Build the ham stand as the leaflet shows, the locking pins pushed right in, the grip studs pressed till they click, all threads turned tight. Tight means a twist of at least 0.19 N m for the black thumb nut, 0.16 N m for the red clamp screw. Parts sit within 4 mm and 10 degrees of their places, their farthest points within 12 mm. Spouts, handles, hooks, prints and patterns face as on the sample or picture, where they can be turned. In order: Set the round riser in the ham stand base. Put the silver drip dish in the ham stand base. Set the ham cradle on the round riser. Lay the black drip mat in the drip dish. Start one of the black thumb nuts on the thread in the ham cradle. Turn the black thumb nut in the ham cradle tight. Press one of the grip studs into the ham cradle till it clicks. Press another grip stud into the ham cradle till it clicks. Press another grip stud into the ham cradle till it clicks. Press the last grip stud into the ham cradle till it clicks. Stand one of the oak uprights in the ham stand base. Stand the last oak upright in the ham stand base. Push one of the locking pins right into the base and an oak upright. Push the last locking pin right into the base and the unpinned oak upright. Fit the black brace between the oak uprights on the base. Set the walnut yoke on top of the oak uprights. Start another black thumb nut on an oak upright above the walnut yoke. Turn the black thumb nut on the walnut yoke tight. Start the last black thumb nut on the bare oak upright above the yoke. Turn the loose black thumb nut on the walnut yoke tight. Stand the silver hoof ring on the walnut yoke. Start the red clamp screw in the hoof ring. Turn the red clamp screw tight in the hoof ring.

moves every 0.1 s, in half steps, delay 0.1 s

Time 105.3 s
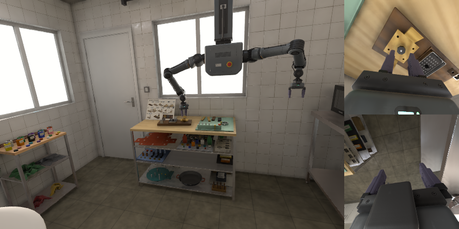C515 R779585648500600500594500467094e736478602 L526641759500600500404500471037e487513729

L502524501
L502536501
L500540500
L500534500
L500524500
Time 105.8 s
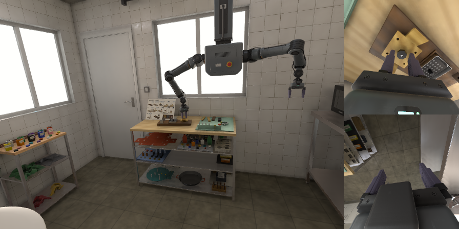C515 R779585648500600500594500467094e736478602 L526649759500600500404500471037e490520726

L499512502
L500504500
hold
L500500500500500500463
hold
hold
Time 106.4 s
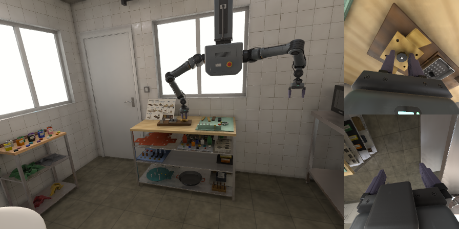C515 R779585648500600500594500467094e736478602 L526651759500600500404500471037e491523725

hold
hold
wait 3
L500500500500530500500
L500500500500562500500
L502500501500588500500
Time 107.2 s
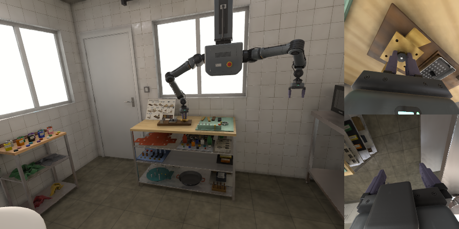C515 R779585648500600500594500467094e736478602 L526651759500600500402500479025e491523726

L502500501500606500500
L502500501501614498500
L502500501500616500500
L502500501500616500500
L502500501500618500500
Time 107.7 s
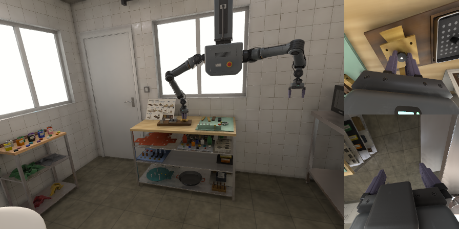C515 R779585648500600500594500467094e736478602 L527651759500600500427500568025e491521730

L502500501500620500500
L500500500500476500500
L498500501500424500490
hold
L500500500
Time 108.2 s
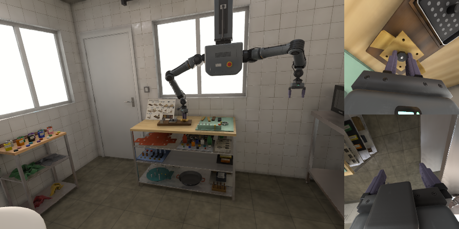C515 R779585648500600500594500467094e736478602 L527651759500600500454500589026e491520732

hold
L500500500500500500510
hold
L500500500
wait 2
L500482500
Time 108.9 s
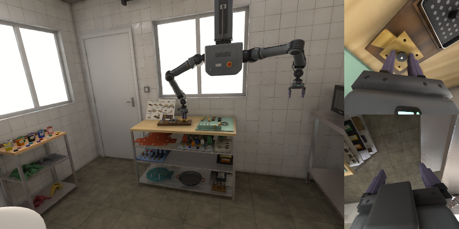C515 R779585648500600500594500467094e736478602 L527651759500600500452500588035e491520732

L501464498
L503456495
L510458484500500500488
L524468463500502500500
L538482442
